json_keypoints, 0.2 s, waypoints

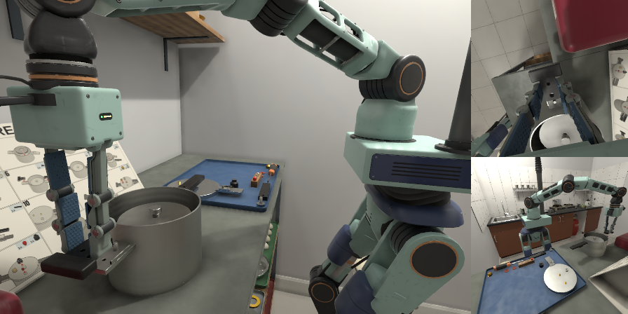R 488 496 950, 0 0 -100, 100 2 0, 29. Base. Camera 235 719 1124, 25 -94 -23, -97 -26 2
{"arm": {"points": [488.3, 495.5, 1070.5, 463.6, 495.2, 950.5, 513.1, 496.4, 950.5]}, "base": [0.0, 0.0, 0.000]}

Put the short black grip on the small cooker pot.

{"arm": {"points": [488.9, 478.4, 1067.5, 478.5, 478.5, 947.5, 498.9, 479.0, 947.5]}}
